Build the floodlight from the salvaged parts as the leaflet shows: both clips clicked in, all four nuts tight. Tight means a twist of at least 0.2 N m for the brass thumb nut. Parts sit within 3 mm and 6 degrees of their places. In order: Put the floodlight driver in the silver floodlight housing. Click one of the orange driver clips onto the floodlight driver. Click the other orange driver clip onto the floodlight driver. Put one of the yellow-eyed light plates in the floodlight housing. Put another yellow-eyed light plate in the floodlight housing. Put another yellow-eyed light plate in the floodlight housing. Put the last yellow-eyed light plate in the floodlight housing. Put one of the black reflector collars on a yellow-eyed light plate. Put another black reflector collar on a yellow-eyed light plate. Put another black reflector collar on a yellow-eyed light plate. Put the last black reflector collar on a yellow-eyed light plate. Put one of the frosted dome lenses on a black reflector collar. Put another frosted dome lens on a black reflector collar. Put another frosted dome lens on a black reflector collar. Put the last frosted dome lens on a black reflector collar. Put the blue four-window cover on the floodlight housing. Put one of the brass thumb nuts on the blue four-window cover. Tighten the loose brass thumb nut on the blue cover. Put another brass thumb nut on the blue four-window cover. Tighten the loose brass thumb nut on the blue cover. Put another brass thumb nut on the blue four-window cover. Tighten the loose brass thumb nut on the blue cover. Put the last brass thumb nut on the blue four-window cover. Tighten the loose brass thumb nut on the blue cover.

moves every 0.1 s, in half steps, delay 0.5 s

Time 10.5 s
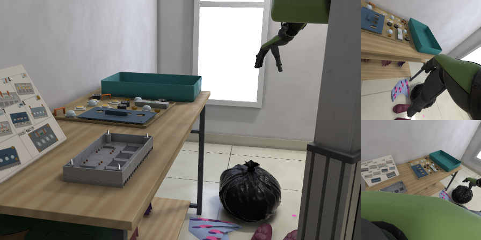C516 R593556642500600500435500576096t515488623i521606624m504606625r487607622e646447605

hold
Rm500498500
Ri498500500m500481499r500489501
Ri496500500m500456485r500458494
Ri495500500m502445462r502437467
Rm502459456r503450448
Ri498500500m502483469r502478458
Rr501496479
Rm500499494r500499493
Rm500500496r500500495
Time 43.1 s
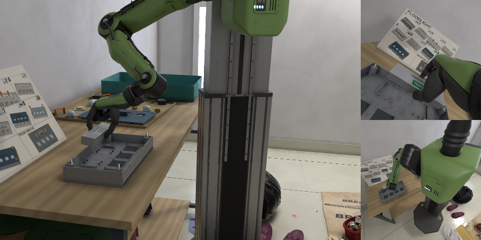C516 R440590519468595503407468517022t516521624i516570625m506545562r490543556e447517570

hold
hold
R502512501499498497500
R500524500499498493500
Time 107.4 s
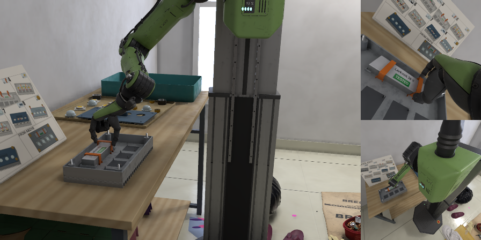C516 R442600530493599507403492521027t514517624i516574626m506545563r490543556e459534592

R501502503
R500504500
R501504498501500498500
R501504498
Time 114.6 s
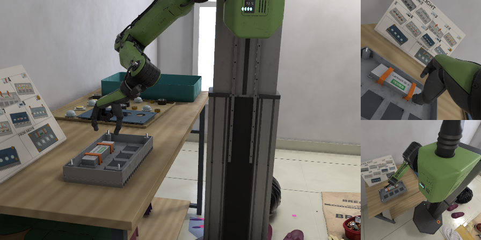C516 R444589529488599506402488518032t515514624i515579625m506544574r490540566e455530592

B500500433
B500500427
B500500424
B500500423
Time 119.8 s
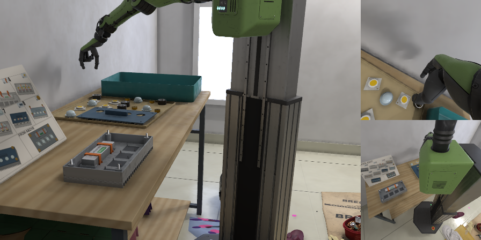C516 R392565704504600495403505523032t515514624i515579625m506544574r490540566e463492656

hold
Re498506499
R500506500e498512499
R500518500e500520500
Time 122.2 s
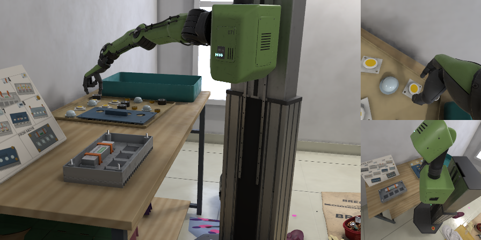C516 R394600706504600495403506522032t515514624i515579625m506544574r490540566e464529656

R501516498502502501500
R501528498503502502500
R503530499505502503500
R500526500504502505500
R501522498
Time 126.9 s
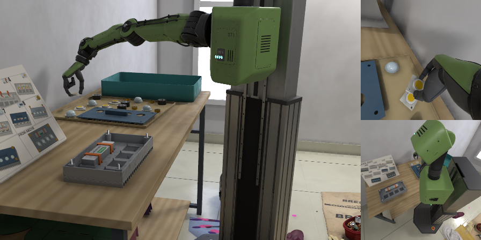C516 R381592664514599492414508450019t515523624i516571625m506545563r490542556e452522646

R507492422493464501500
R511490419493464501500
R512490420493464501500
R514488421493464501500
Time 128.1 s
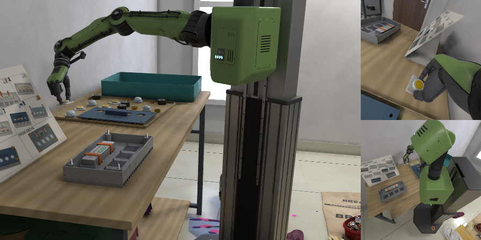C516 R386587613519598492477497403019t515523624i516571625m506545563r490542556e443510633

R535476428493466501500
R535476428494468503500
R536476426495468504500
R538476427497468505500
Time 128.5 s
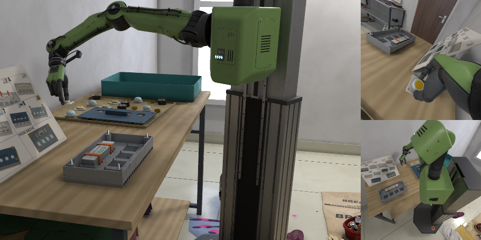C516 R392583597520598492503491400019t515523624i516571625m506545563r490542556e440504628

R540476428499468506500
R541474429499468506500
R544472433498470508500
R548472438496470507500
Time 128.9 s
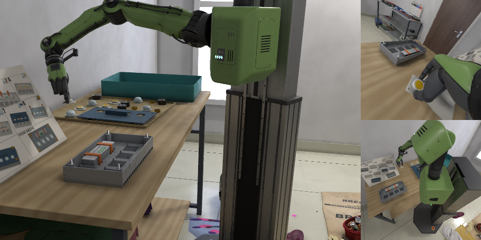C516 R400578581521598493527487405019t515523624i516571625m506545563r490542556e439497621

R550472443498470508500
R549472449498470508500
R545474456498474508500
R541478463499478506500
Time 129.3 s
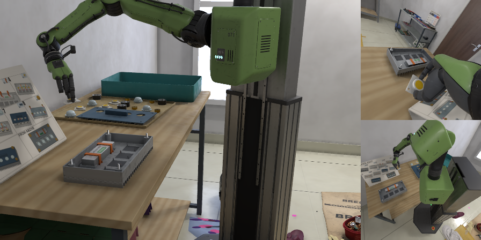C516 R408573566517599497550489414019t515523624i516571625m506545563r490542556e438489612

R537480470499480506500
R531482476499484506500
R526486482500488504500
R518490487500490504500
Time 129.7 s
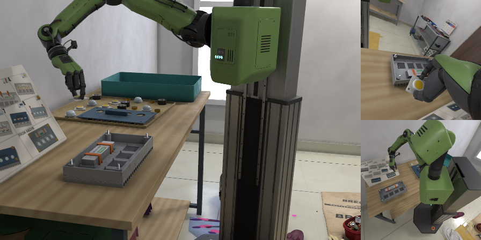C516 R418567554511599499569492428019t515523624i516571625m506545563r490542556e440479604

R510494494499494502500
hold
hold
hold
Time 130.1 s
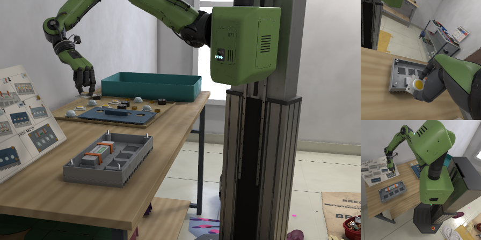C516 R426563548506600500578495438019t515523624i516571625m506545563r490542556e443473599

hold
B500500508
B500500522
B500500539
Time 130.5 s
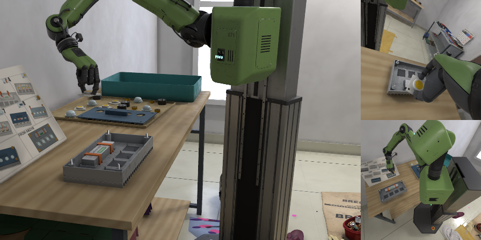C516 R427562546505600500580496441019t515523624i516571625m506545563r490542556e443472599

B500500552
R502500497 B500500562
B500500569
B500500571
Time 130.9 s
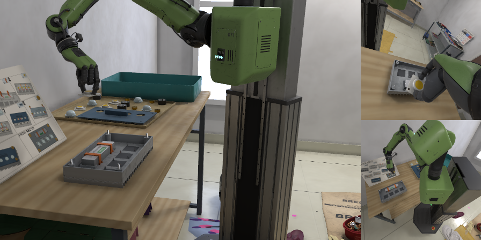C516 R428562545505600499581496442019t515523624i516571625m506545563r490542556e442472596

B500500570
B500500564
B500500555
B500500543
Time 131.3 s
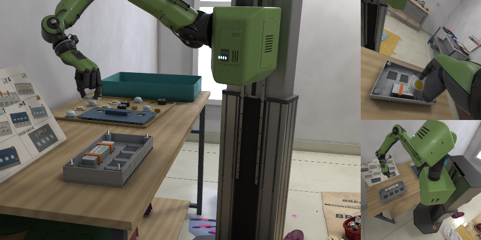C516 R434562524505600500590496456019t515523624i516571625m506545563r490542556e440472575

B500500528
B500500512
hold
hold
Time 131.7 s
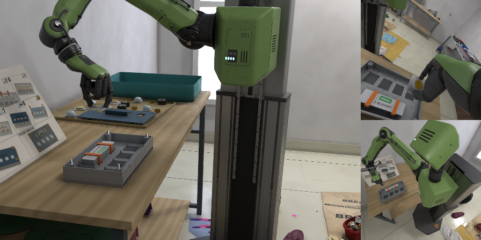C516 R447562500505600502597496475019t515523624i516571625m506545563r490542556e443472552

R500502500 B500500500
R501512498e500512500
R501526498e500526500
R500538500e500538500
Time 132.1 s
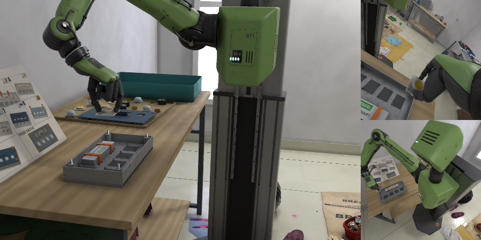C516 R452562492504600502598496482019t515523624i516571625m506545563r490542556e444472546

R500548500e499544497
R500556500e499548497
R501552498e499548497
R501544498e500544500
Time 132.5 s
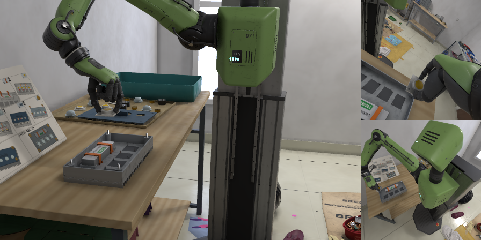C516 R452564492504600502598496482019t515523624i516571625m506545563r490542556e444475546

R501542498e500542500
R500544500e500544500
R500546500e501544498
R501544498e500544500
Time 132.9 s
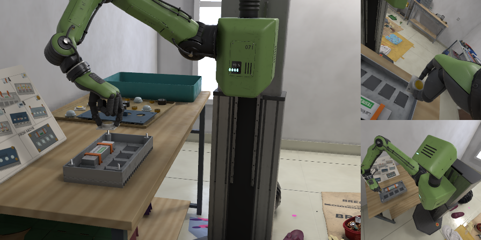C516 R452575492504600502598496482019t515523624i516571625m506545563r490542556e444485545

R501544498e500544500
R501538498e502542501
R500526500e502532501
Re502516501
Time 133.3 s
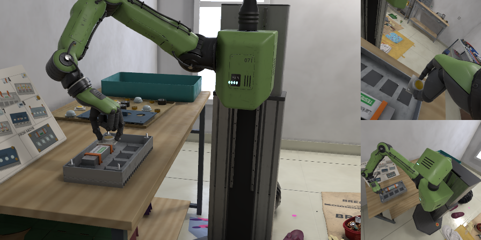C516 R452585492504600502598496482019t515523624i516571625m506545563r490542556e444495545

hold
hold
hold
R500502500
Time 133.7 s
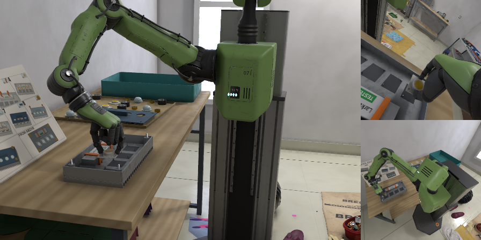C516 R452594492504600502598496482019t515523624i516571625m506545563r490542556e444504546

R500504500
R499514497499502502500
R497528496498504503500
R497534496500504504500
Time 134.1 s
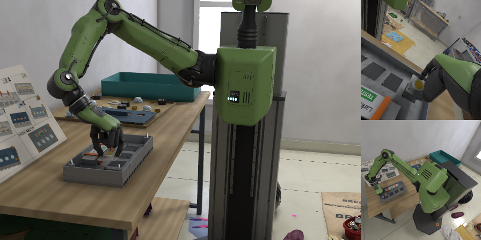C516 R452594492505600502598496482019t515523624i516571625m506545563r490542556e444504546

R500534500500502504500
R503528499498500503500
R502520501498500503500
R500514500
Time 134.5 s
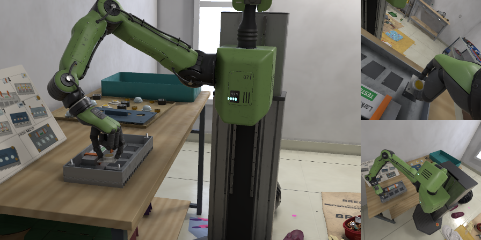C516 R452597492503600501598497480019t515523624i516571625m506545563r490542556e443505545

R500512500499500502500
R501508498
R503506499
hold
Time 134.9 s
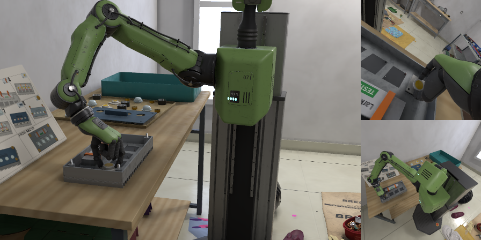C516 R452604492500600500598500479019t515523624i516571625m506545563r490542556e443507543

R500502500500500500500
hold
hold
Rr500501499
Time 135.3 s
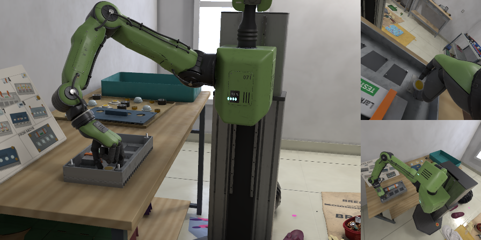C516 R452605492499600500598501479020t515523624i516571625m506545563r490542556e443508543

Rt500506499i500494499m500500502r500500501
Rt500500501i499500500m500499507r500499505
Rt500495500i499505500m500500508r500499507
Rt500494500i499506500m500500506r500499505
Rt500494500i500507500m500500505r500499505
Rm500499504r500499504
Rt500499500i500501500
Ri500499500
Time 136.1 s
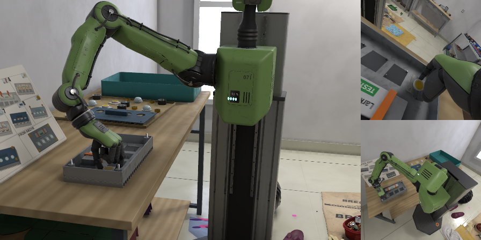C516 R452605492499600500598501479020t515523624i515571625m506544567r490542559e443508543

R500484500501500498500t500501500
R498466499502500497500
R498456499501500494500
R500454500501498494500
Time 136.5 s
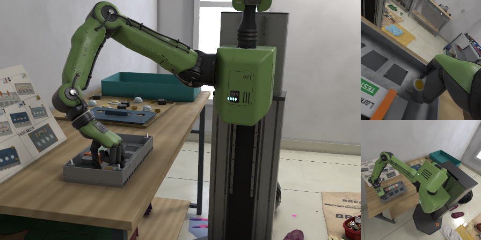C516 R452606492499600500598501479029t515517624i515578625m506544574r490541566e443508543

R500462500
R500472500501500498500
R500484500501500498500
hold
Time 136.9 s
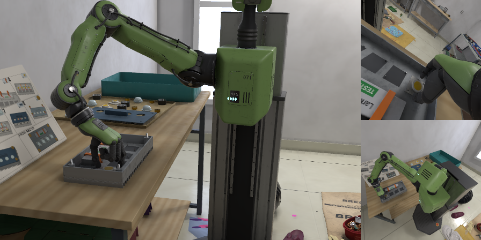C516 R452601491501600501598499479028t515517624i515577625m506543574r490541566e443506545

hold
R500500500
hold
B500500496
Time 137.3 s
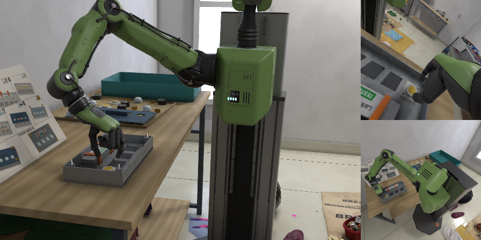C516 R452594491504600501598496480027t515517624i515577625m506543574r490541566e444504546

B500500487
B500500475
B500500465
R499500502 B500500455
B500500447
B500500439
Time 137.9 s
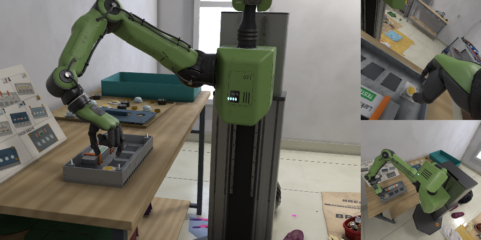C516 R451593492504600501598496479027t515517624i515577625m506543574r490541566e443504548

B500500433
B500500428
B500500424
B500500421
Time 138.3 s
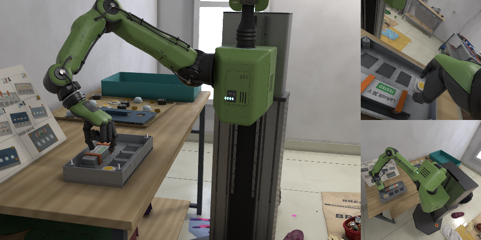C516 R443593505504600501595496469027t515517624i515577625m506543574r490541566e441504563

B500500419
B500500419
R500498500 B500500421
B500500424
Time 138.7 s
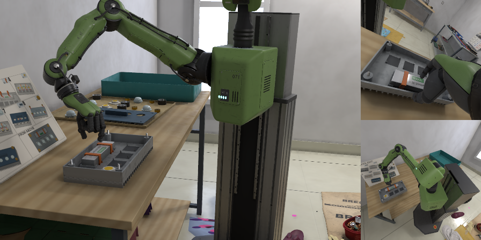C516 R431593530505600500586496450027t515517624i515577625m506543574r490541566e441504588

R500500500 B500500428
B500500433
B500500440
B500500447
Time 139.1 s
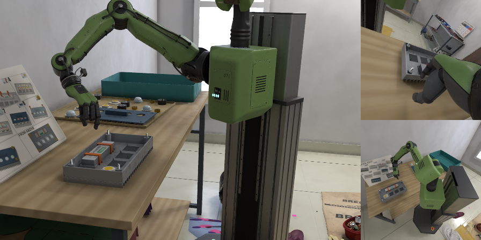C516 R424593562504600499572496431027t515517624i515577625m506543574r490541566e448504616

B500500456
B500500465
B500500476
B500500486
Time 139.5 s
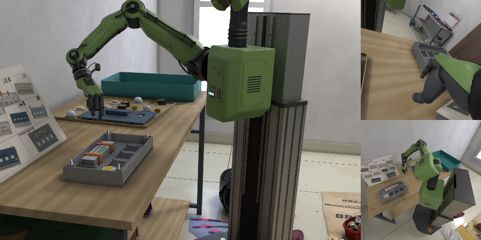C516 R425593591504600498556496417027t515517624i515577625m506543574r490541566e459504637

R500500496
hold
R501498498
hold
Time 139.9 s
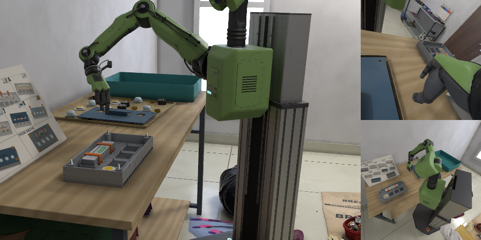C516 R428593607504600497545496411027t515517624i515577625m506543574r490541566e467504648

hold
R490500513498504499500t500497500i500502500
R480502528497510496500
R473502545496516495500
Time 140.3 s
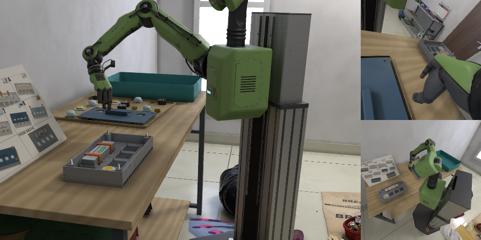C516 R428593609503600498543496410027t515517624i515577625m506543574r490541566e467504648

R467502555496518495500
R466502566497520496500
R464502574498524495500
R467502580497526496500
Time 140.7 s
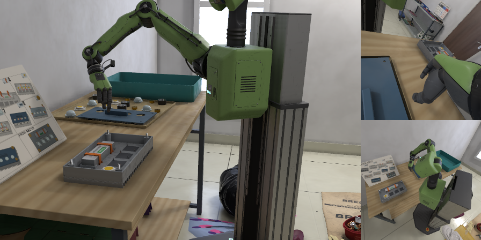C516 R427593611504600497542495409029t515516624i515578625m506543574r490541566e467506650

R471502582499524497500
R474500584501524498500
R479500584501526498500
R483500584501526498500
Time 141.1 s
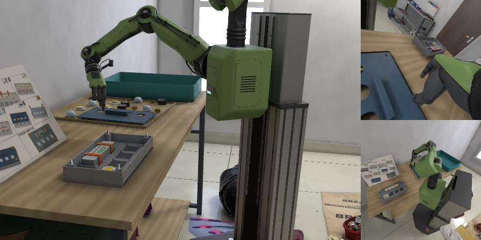C516 R420594623507599493528491404031t515515624i515579625m506543574r490541566e468513657

R489502585503524499500
R492502585504524497500
R496502585505526498500
R501500585504526500500
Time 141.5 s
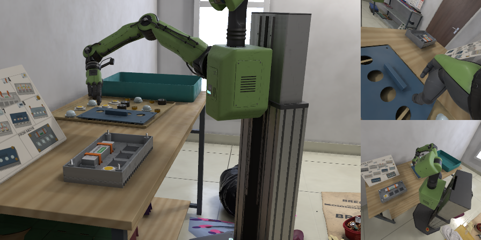C516 R414594641507599490509489401031t515515624i515579625m506543574r490541566e469520663

R504500587504526500500
R510500585504526500500
R514502583506524501500
R515502579506524501500
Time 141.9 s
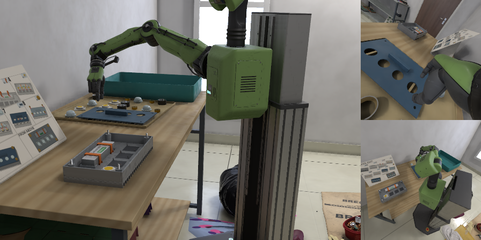C516 R412594660507599490490491401031t515515624i515579625m506543574r490541566e471527668

R517504573506524501500
R518508563506520501500
R518512554506516501500
R517516544504514500500
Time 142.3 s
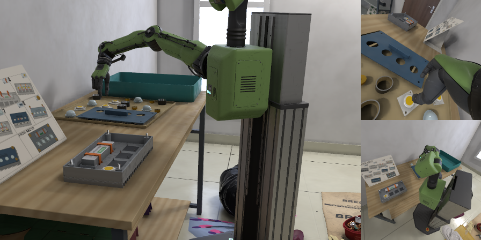C516 R413594679505600491471493405031t515515624i515579625m506543574r490541566e475532673

R514516537504512500500
R511514529504510500500
R509512521502508501500
R506508510502504501500
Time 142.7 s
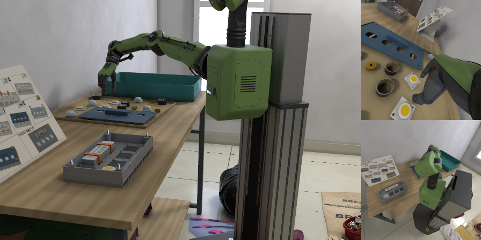C516 R417595694503600495456496410031t515515624i515579625m506543574r490541566e478537676

R501502503
hold
hold
R501514498
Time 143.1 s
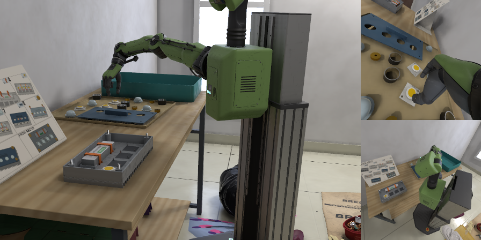C516 R420599701502600497448499415031t515515624i515579625m506543574r490541566e480540678

R503528499500502500500
R502534501502502501500
R500530500
R501522498502500501500
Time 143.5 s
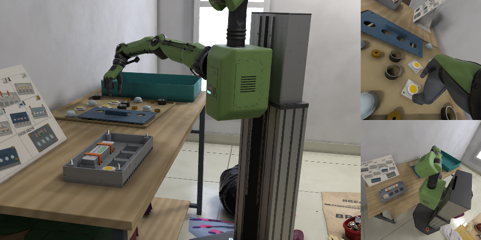C516 R420599702502600498447499415031t515515624i515579625m506543574r490541566e480540678

R500516500502502501500
R500512500
R500510500502500501500
hold
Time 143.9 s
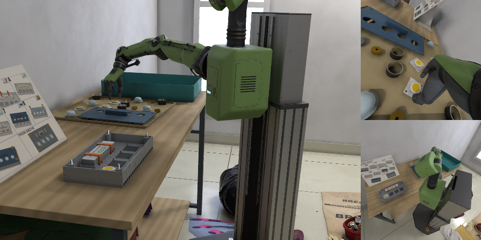C516 R421605702501600499447499416031t515515624i515579625m506543574r490541566e481541679

hold
Rt500505500i500496500
hold
Rt500505500i500495500
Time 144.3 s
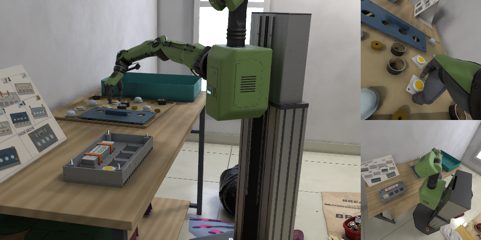C516 R421609702501600500446500416031t515515624i515579625m506543574r490541566e481542679

Rt501500500i500500501
Rt501504500i501496500m500500499r500500499
Rt501507499i501494499m500500497r500500497
Rt500507499
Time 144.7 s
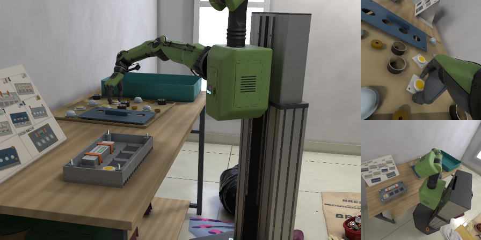C516 R421609702500600500446500416028t515517624i515577625m506543574r490541566e481542679

R500500500t500507499i501493499m500500497r500500497
R500500500t500507499i500493499m500500497r500500497
R500498500t500507499i500493499m500500497
Rt500507499i500493499m500500497r500500497
R501494498498500499500t501509499i501492499m500500497
R501488498m500500497r500501497
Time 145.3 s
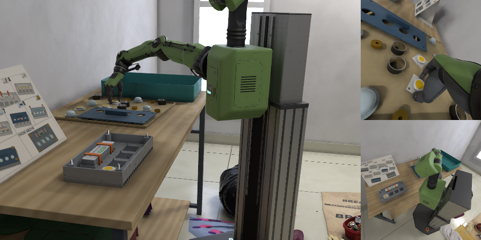C516 R420609702500600500446500416022t515521624i516573625m506543572r490541563e481542679

R500476500498498499500m500500497
R498462499497498498500r500501498
R498452492497496498500i501491498m500501498r500501498
R492448482497492498500
